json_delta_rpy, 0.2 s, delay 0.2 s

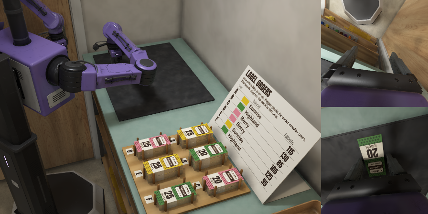R 463 -91 887, 0 0 -100, 57 82 0, 69. L 310 130 935, 0 0 -100, 26 97 0, 94. Base. Camera -640 -1158 1831, 64 46 -62, 58 -81 0

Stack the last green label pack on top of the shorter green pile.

{"right": {"position": {"x": -0.3, "y": -0.1, "z": -1.0}}}
